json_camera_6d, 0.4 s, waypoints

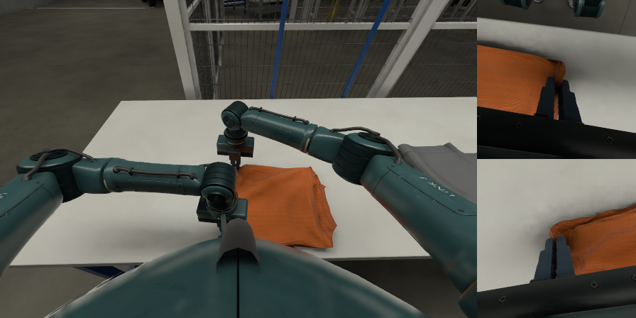R -10 23 645, -1 66 75, 100 8 -5, 4. L -35 183 499, 0 67 74, -99 -7 7, 7. Base. Head 0 48. Camera 1337, 0 -67 -74
{"right": {"position": [-0.010, 0.023, 0.645], "rotation": [0.095, -0.746, 0.659, 0.995, 0.080, -0.053], "gripper": 0.004}, "left": {"position": [-0.035, 0.183, 0.499], "rotation": [-0.100, 0.738, -0.668, -0.995, -0.075, 0.066], "gripper": 0.007}, "base": [0.000, 0.000, 0.000], "head": [-0.002, 0.839]}

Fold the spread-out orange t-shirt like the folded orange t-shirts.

{"right": {"position": [0.003, 0.005, 0.624], "rotation": [0.095, -0.745, 0.660, 0.995, 0.080, -0.053], "gripper": 0.000}, "left": {"position": [-0.022, 0.165, 0.477], "rotation": [-0.100, 0.737, -0.669, -0.995, -0.074, 0.067], "gripper": 0.004}, "base": [0.000, 0.000, 0.000], "head": [-0.003, 0.839]}
